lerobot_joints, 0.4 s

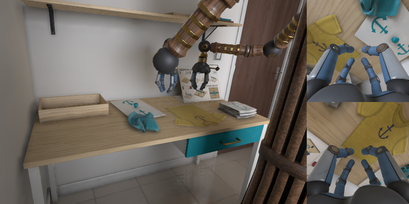R joints 33 50 -87 89 50 -92 -36, 660 -77 179, -1 0 -100, -1 100 0, 39, tips 0 -30 179, 29 0 179, 0 29 179, -29 0 179. L joints 48 36 -77 96 36 -102 -54, 648 199 178, 0 0 -100, -1 100 0, 40, tips 0 30 179, 29 0 179, 0 -30 179, -30 0 179. Torso joints 608. Base. Camera -416 814 498, 85 -42 -32, -42 -90 7
{"right_j1.pos": 33.4, "right_j2.pos": 49.9, "right_j3.pos": -87.2, "right_j4.pos": 89.4, "right_j5.pos": 49.9, "right_j6.pos": -91.8, "right_j7.pos": -36.2, "right_grip.pos": 20, "right_thumb_x.pos": 0.0, "right_thumb_y.pos": -29.8, "right_thumb_z.pos": 178.9, "right_index_x.pos": 29.3, "right_index_y.pos": 0.0, "right_index_z.pos": 179.0, "right_middle_x.pos": 0.0, "right_middle_y.pos": 29.3, "right_middle_z.pos": 179.0, "right_ring_x.pos": -29.3, "right_ring_y.pos": 0.0, "right_ring_z.pos": 179.0, "left_j1.pos": 47.9, "left_j2.pos": 36.2, "left_j3.pos": -77.4, "left_j4.pos": 95.7, "left_j5.pos": 35.8, "left_j6.pos": -101.7, "left_j7.pos": -54.3, "left_grip.pos": 20, "left_thumb_x.pos": 0.0, "left_thumb_y.pos": 30.0, "left_thumb_z.pos": 178.9, "left_index_x.pos": 29.5, "left_index_y.pos": 0.0, "left_index_z.pos": 178.7, "left_middle_x.pos": 0.0, "left_middle_y.pos": -29.5, "left_middle_z.pos": 178.7, "left_ring_x.pos": -29.5, "left_ring_y.pos": 0.0, "left_ring_z.pos": 178.7, "t1.pos": 607.8, "forward.pos": 0.0, "left.pos": 0.0, "turn_left.pos": 0.0}

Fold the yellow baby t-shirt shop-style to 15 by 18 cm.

{"right_j1.pos": 32.9, "right_j2.pos": 50.4, "right_j3.pos": -86.7, "right_j4.pos": 87.3, "right_j5.pos": 49.9, "right_j6.pos": -90.7, "right_j7.pos": -38.1, "right_grip.pos": 20, "right_thumb_x.pos": 0.0, "right_thumb_y.pos": -29.7, "right_thumb_z.pos": 178.9, "right_index_x.pos": 29.6, "right_index_y.pos": 0.0, "right_index_z.pos": 179.4, "right_middle_x.pos": 0.0, "right_middle_y.pos": 29.7, "right_middle_z.pos": 179.4, "right_ring_x.pos": -29.6, "right_ring_y.pos": 0.0, "right_ring_z.pos": 179.4, "left_j1.pos": 43.4, "left_j2.pos": 37.3, "left_j3.pos": -75.4, "left_j4.pos": 92.5, "left_j5.pos": 36.3, "left_j6.pos": -100.6, "left_j7.pos": -52.7, "left_grip.pos": 20, "left_thumb_x.pos": 0.0, "left_thumb_y.pos": 29.2, "left_thumb_z.pos": 178.0, "left_index_x.pos": 30.0, "left_index_y.pos": 0.0, "left_index_z.pos": 178.5, "left_middle_x.pos": 0.0, "left_middle_y.pos": -30.0, "left_middle_z.pos": 178.5, "left_ring_x.pos": -30.0, "left_ring_y.pos": 0.0, "left_ring_z.pos": 178.5, "t1.pos": 607.8, "forward.pos": 0.0, "left.pos": 0.0, "turn_left.pos": 0.0}
